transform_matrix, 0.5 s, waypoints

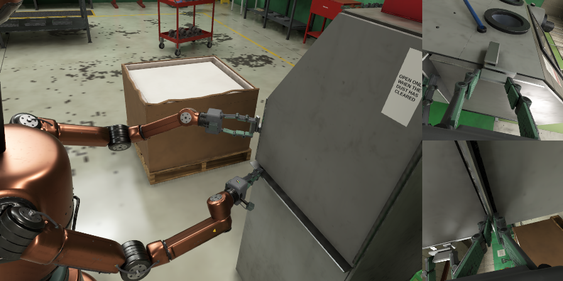R 961 -108 862, 91 41 0, 0 0 -100, 7. L 948 -9 1036, 82 -58 -1, 0 -2 100, 59. Camera 318 -884 1697, 38 73 -57, 91 -42 7
right matrix: 0.410 0.000 0.912 0.961 -0.912 -0.001 0.410 -0.108 0.001 -1.000 0.000 0.862; gripper: 0.007
left matrix: 0.579 0.001 0.816 0.948 0.815 -0.023 -0.578 -0.009 0.018 1.000 -0.014 1.036; gripper: 0.059

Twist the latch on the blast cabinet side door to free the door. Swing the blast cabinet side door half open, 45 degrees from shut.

right matrix: 0.418 0.000 0.908 0.956 -0.908 -0.001 0.418 -0.108 0.000 -1.000 0.000 0.862; gripper: 0.000
left matrix: 0.579 0.002 0.815 0.947 0.815 -0.019 -0.579 -0.008 0.015 1.000 -0.012 1.036; gripper: 0.099
